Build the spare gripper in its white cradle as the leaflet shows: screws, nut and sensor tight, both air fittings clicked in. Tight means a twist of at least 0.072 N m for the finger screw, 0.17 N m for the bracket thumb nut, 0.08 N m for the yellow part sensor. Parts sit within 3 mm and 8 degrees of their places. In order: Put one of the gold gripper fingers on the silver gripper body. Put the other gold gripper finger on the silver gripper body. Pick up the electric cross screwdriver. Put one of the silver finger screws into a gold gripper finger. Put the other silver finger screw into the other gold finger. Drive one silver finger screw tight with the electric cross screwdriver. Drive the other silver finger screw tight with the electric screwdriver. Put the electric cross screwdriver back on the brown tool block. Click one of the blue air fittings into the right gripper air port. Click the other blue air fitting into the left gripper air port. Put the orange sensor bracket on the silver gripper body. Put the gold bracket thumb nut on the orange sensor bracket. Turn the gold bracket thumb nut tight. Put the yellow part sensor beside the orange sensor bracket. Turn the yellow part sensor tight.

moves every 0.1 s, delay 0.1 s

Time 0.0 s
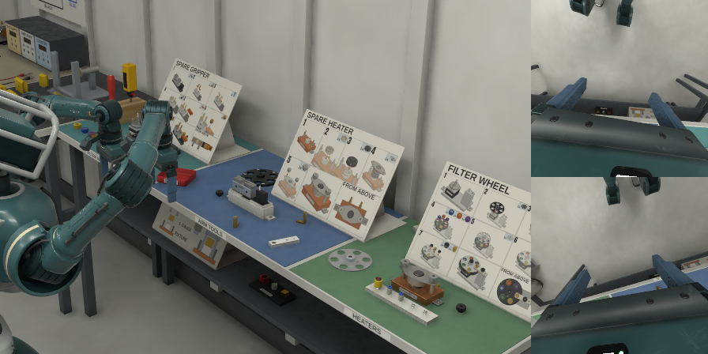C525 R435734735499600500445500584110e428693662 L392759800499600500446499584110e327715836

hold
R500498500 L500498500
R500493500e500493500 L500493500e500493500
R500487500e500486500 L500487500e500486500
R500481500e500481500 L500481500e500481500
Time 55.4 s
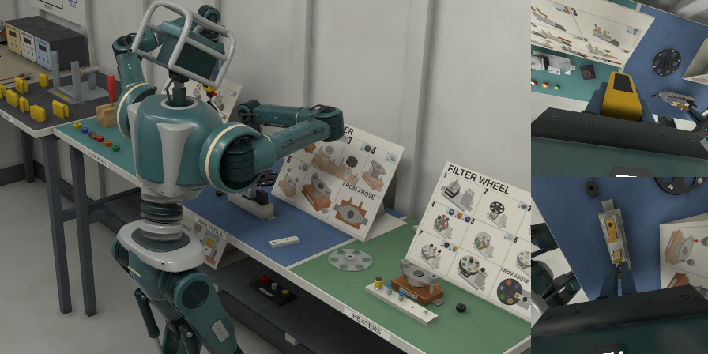C525 R492772840501600502576498565008e545706789 L454722934500600500565500424042e391688899

R501507500500500501500
R500506500
R500504499
hold
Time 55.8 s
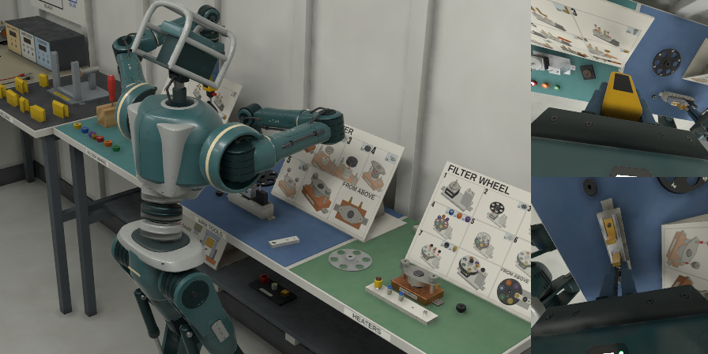C525 R492774840501600502576498565008e546708789 L454722934500600500565500424042e391688899

hold
R500500500
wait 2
R499501500
R500502500
R500503500
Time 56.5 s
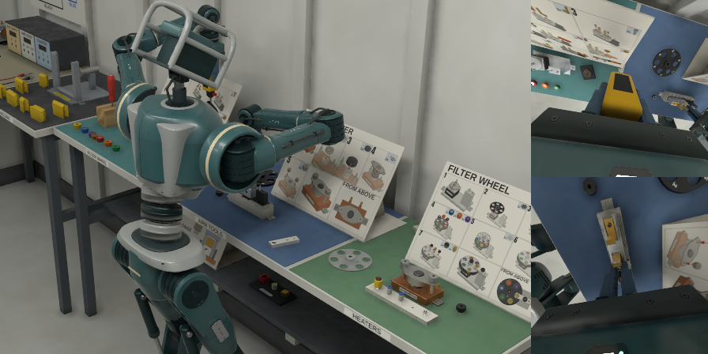C525 R492775840501600502576498565008e546708789 L454722934500600500565500424042e391688899

R500504500
R500504500
hold
R500502500
hold
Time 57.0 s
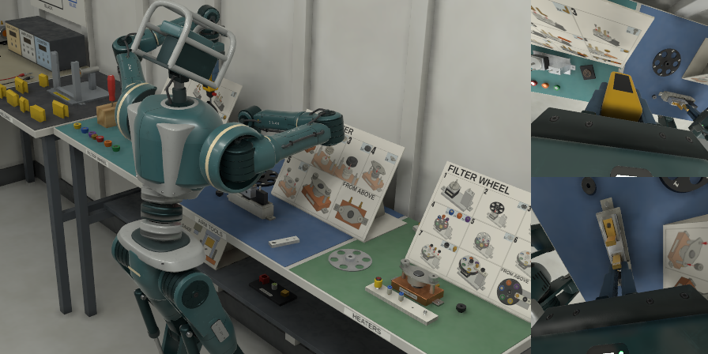C525 R492776840501600502576498565008e546709789 L454722934500600500565500424042e391688899

hold
hold
hold
R500501500
R500501500500500500510
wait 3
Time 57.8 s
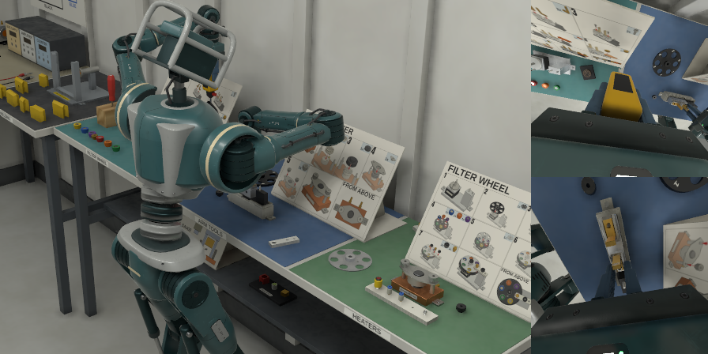C525 R492776840501600502576498565018e546709789 L454722934500600500565500424042e391688899

R500499499
R500498499
R500495500
R500491500
R500487499e501491498
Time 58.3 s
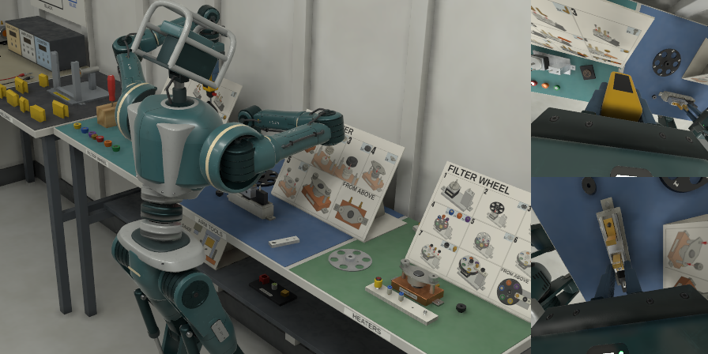C525 R492775840501600502576498565018e546708789 L454722934500600500565500424042e391688899

R500482499e500486498
R500479500
R499481499
R500485499
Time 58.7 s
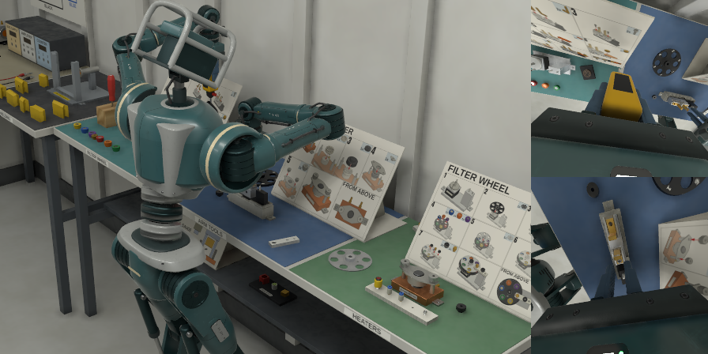C525 R492767840501600502576498565018e546702788 L454722934500600500565500424042e391688899

R500491500
R500497500
hold
hold
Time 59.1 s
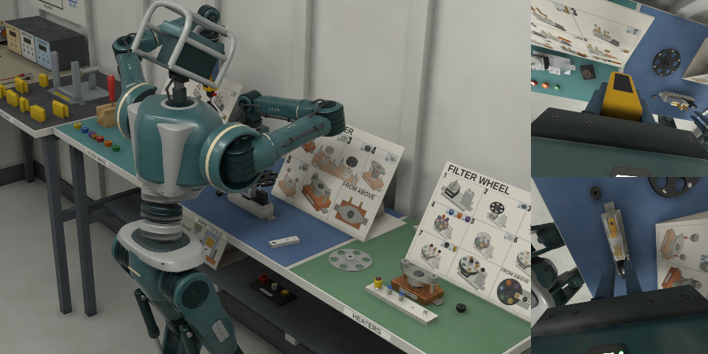C525 R492763840501600502576498565018e546701788 L454722934500600500565500424042e391688899

R507499490500502500504
R515497479500504500500
R523495468500506501500
R529493460500508501500
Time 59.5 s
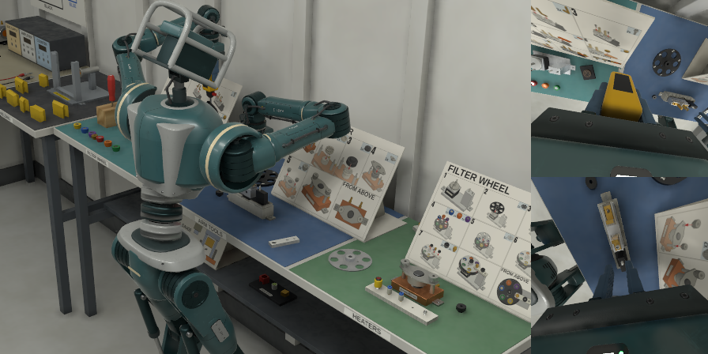C525 R499762829500600502580499560022e551701779 L454722934500600500565500424042e391688899

R532493457500509500500
R532493456500509500500
R532492456499508500500
R532492456499508500500
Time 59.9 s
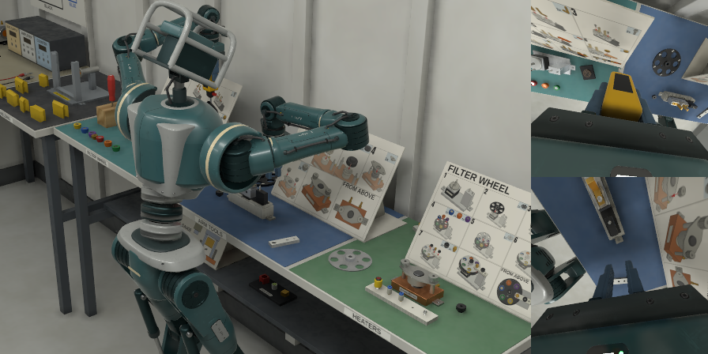C525 R512759813500600502587499550022e560700754 L454722934500600500565500424042e391688899

R532493455499509500500e504499437
R532493456500509500500e498500435
R532492456500509500500
R532493456499509500500
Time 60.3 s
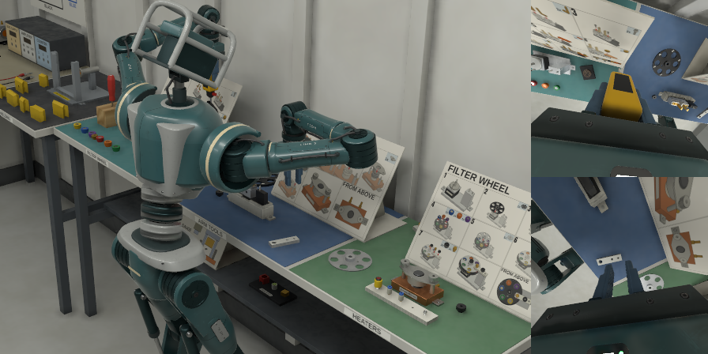C525 R526756793500600502593499538022e560701725 L454722934500600500565500424042e391688899

R533493455499509500500
R532493456499508500500
R532494456499508500500
R532496456499509500500
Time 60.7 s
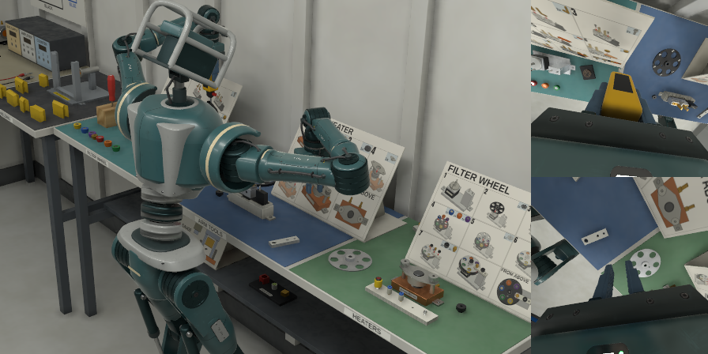C525 R540753774500600502597500525022e550707699 L454722934500600500565500424042e391688899

R533500456499509500500
R532506457499508500500
R531511458499508500500
R532515458499509500500
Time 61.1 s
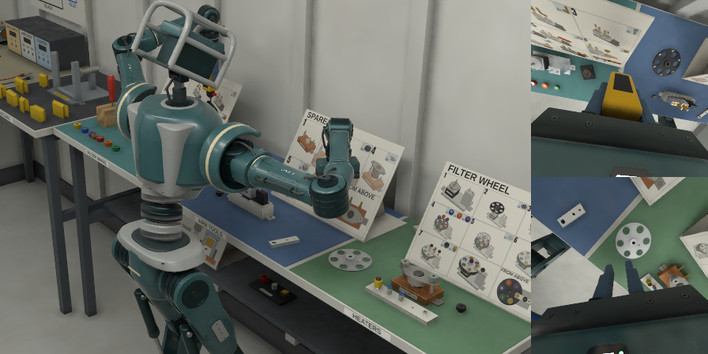C525 R554755755500600501599500512022e536712683 L454722934500600500565500424042e391688899

R532517458500508499500e472510479
R531518458500508499500e474510483
R531517458499508500500e480508487
R531517458499508500500
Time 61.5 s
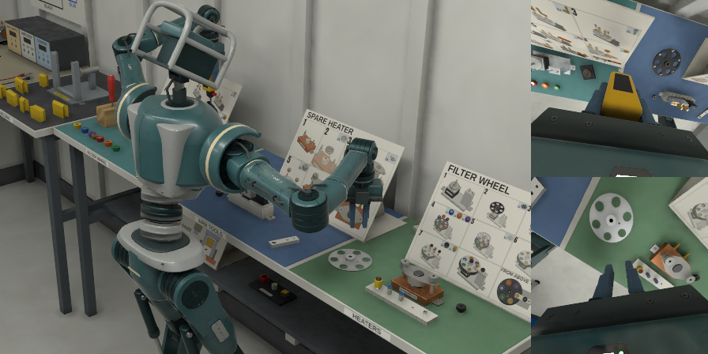C525 R568763737500600501600500500022e526716675 L454722934500600500565500424042e391687899

R531518458500509500500
R531518458500509499500
R531517458499508499500
R531517459499508500500
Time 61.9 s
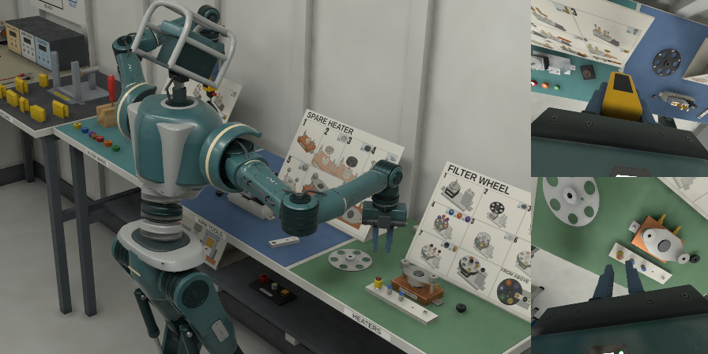C525 R581770718500600501599500487022e522716672 L454722934500600500565500424042e391688899

R532518459500508500500e503501502
R531518459500508499500e507502504
R531517459500509499500e510501506
R530516461500508499500
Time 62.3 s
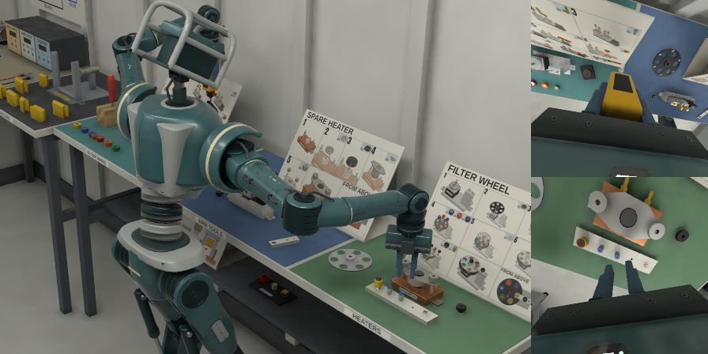C525 R596779697500600501596501472022e525716674 L454722934500600500565500424042e391688899

R525513468499506499500
R518509478499505500500
R511505489
hold
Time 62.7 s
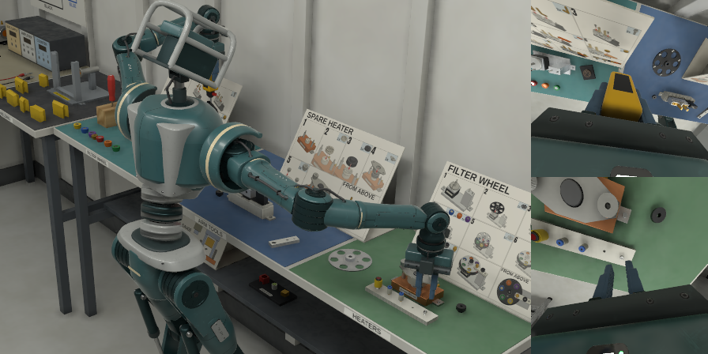C525 R603783689499600500594501467022e530715677 L454722934500600500565500424042e391688899

hold
hold
hold
R500503500
R500506500
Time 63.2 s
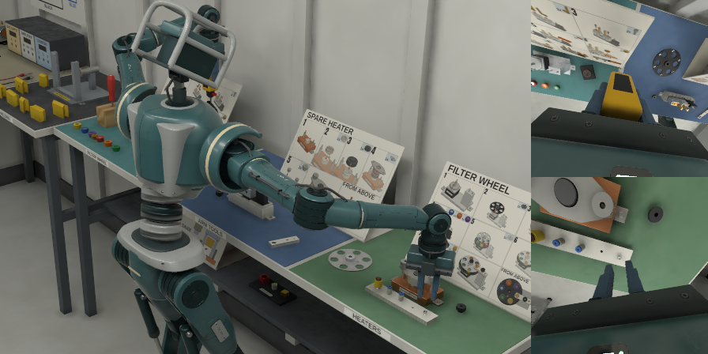C525 R603783689500600500594500467022e530715678 L454722934500600500565500424042e391688899

R500510501
R500512501
R500514500
R500515500
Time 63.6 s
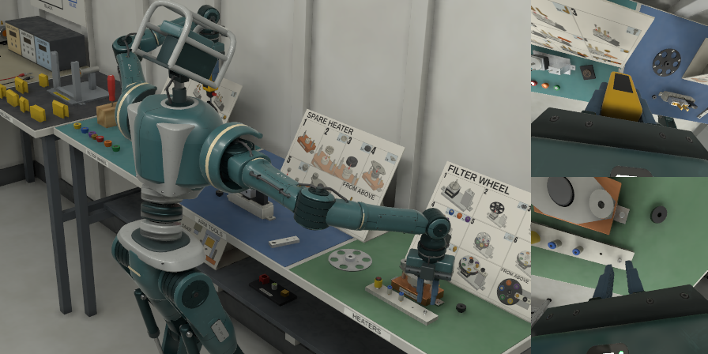C525 R603787689500600500594500467022e531715678 L454722934500600500565500424042e391688899

R500513500
R500511500
R500508499
R500505500
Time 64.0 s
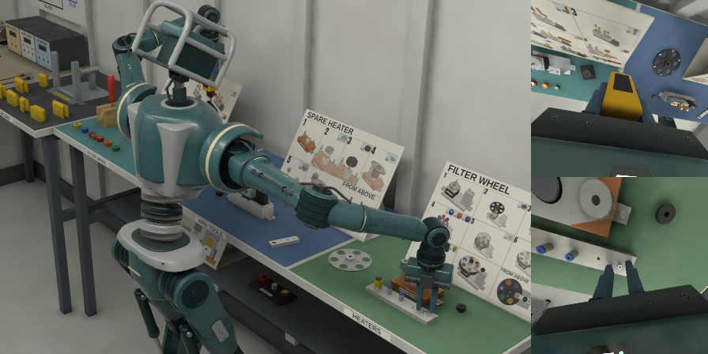C525 R603793689500600500594500467022e532715679 L454722934500600500565500424042e391688899

hold
hold
R500500500500500500478
hold
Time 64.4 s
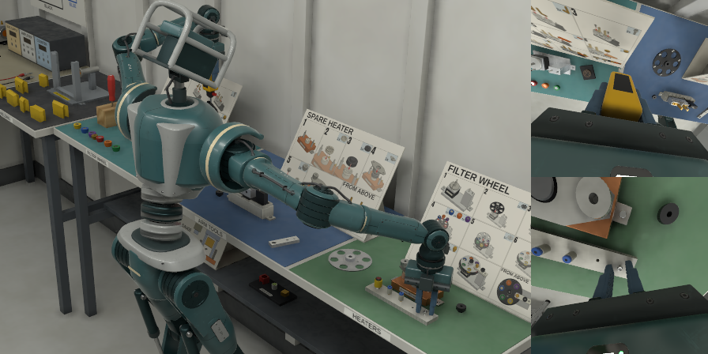C525 R603794689500600500594500467020e533715679 L454722934500600500565500424042e391688899

hold
hold
hold
hold
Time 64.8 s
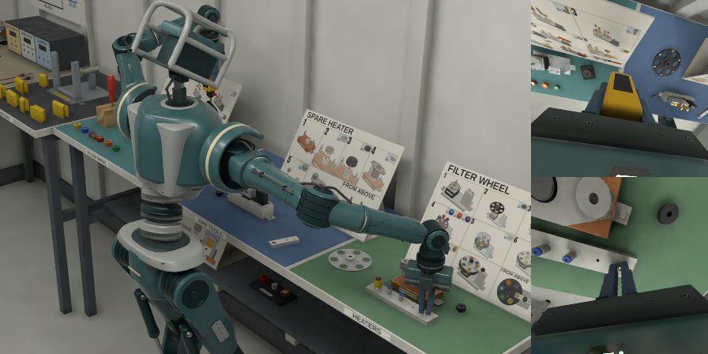C525 R603794689500600500594500467008e533715679 L454722934500600500565500424042e391688899

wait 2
R500498499
R500495499
R500492500
R500488500
R500484499
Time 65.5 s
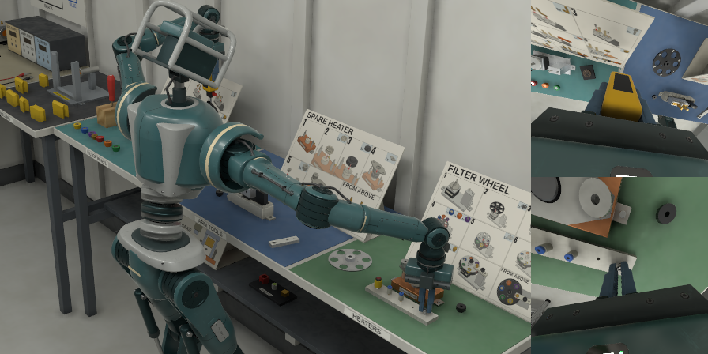C525 R603790689500600500594500467008e532715679 L454722934500600500565500424042e391688899

R499482500
R497480503
R494479508500498500500
R487481517499497500500
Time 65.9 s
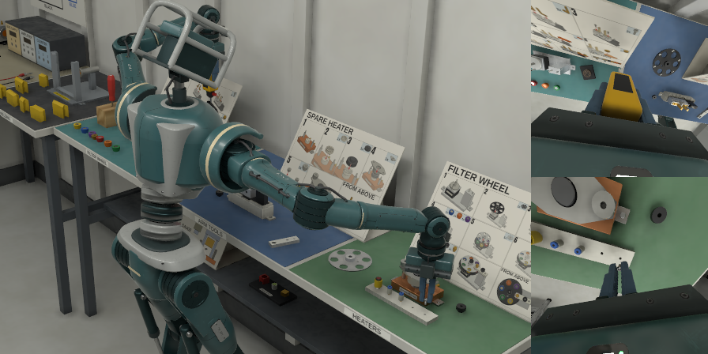C525 R602783690500600500595500467008e529715677 L454722934500600500565500424042e391688899

R481483526500495500500e488505493
R475484533500494501500
R471485538500493501500
R469485540500493501500
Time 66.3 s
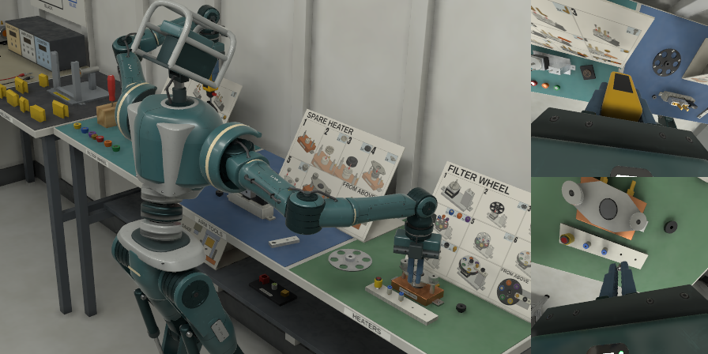C525 R591774705500600499597499477008e523716673 L454722934500600500565500424042e391688899

R469485541500493501500
R469486541500492501500e499504500
R469487541501492501500
R470486541501493501500
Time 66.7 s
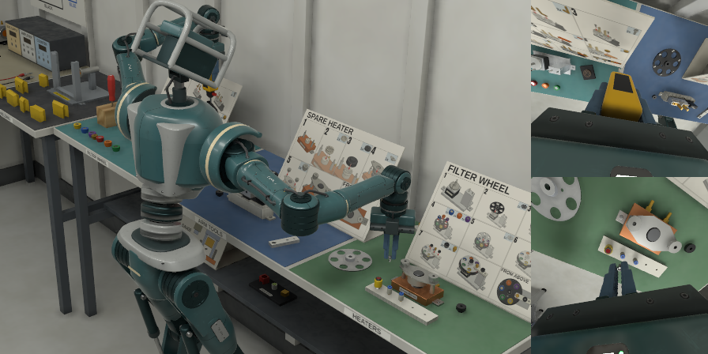C525 R578768723500600499599500488008e522717673 L454722934500600500565500424042e391688899

R469486541500493501500
R469486542500492501500
R470486541500492501500
R470485541501492501500
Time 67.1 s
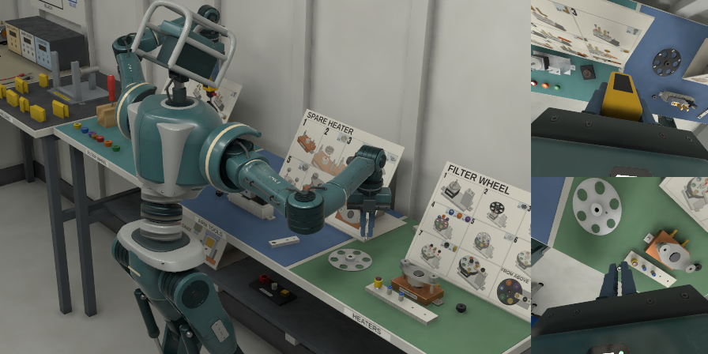C525 R566762739500600499600500498008e528715676 L454722934500600500565500424042e391688899

R469485541501493501500
R469485541500493501500
R470486541500492501500
R470488541501492501500
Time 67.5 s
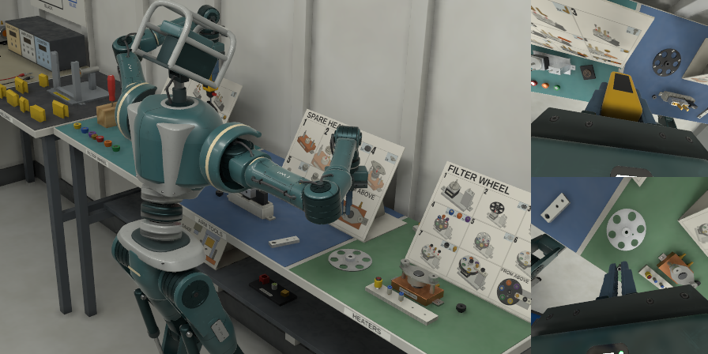C525 R552755757500600498600501509008e540711686 L454722934500600500565500424042e391688899

R470489542501493500500e530484537
R470493541500493500500e530483542
R469498542500492501500e528484547
R468503542501492501500e524485551
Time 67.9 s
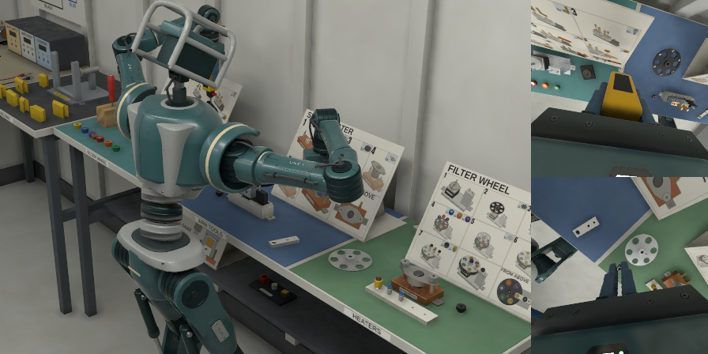C525 R537752777499600498597501522008e553704705 L454722934500600500565500424042e391687899

R470505542501492501500e520487555
R469506542501492501500e516490559
R469507543501493501500e511491561
R469506543501493500500
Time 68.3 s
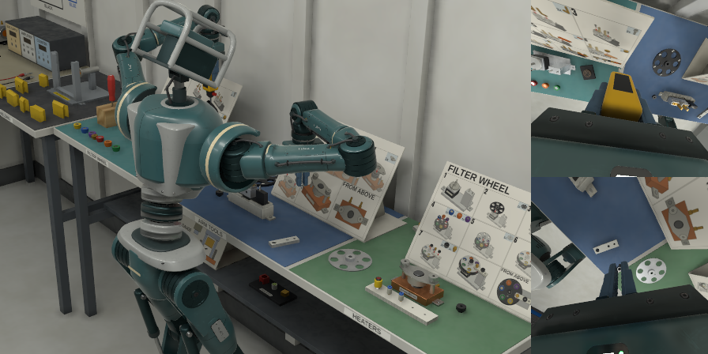C525 R525754793499600498595502532008e561699731 L454722934500600500565500424042e391688899

R469506542501492500500
R469506543501492501500
R469506543500492501500
R470507543501492500500
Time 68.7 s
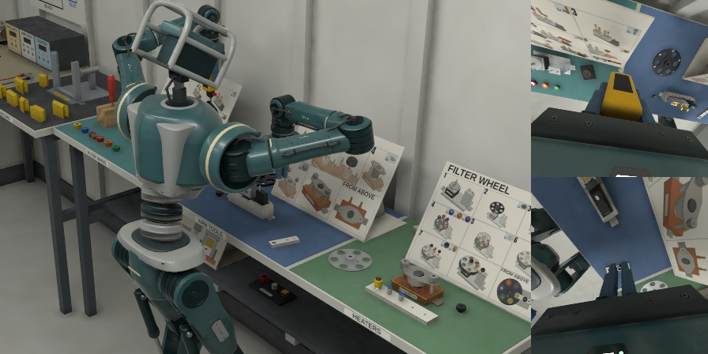C525 R511756812498600498590502543008e559698759 L454722934500600500565500424042e391688899

R469507543501492500500
R469506542501493501500e478500550
R469506542501493501500
R470506543501492500500
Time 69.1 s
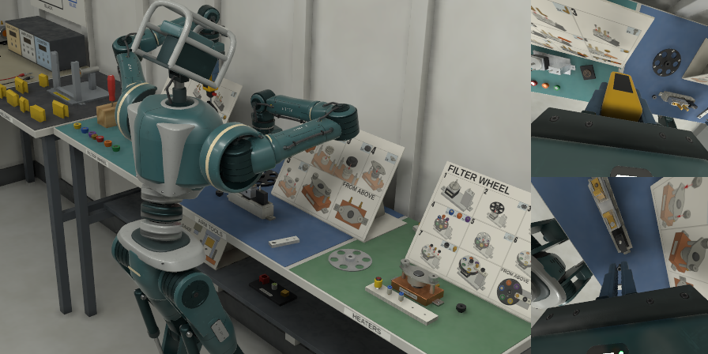C525 R497759831498600498585503553008e549698782 L454722934500600500565500424042e391687899

R471507542501492500500
R474509538501493501500
R478511532501494501500
R485514522501496500500
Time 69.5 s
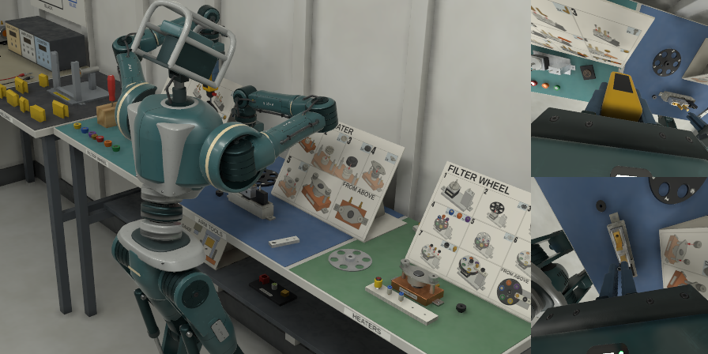C525 R484763848498600498578503562008e537702797 L454722934500600500565500424042e391688899

R492517513
R498516506501499500500
R501512502
R501506500500500500500
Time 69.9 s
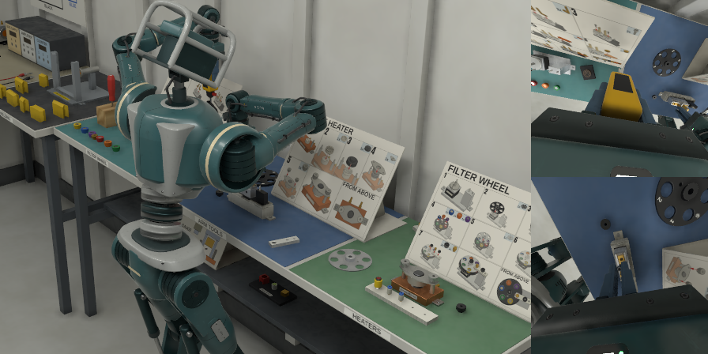C525 R480770853498600499576503565008e534706800 L454722934500600500565500424042e391688899

R500502500
hold
hold
R501502500
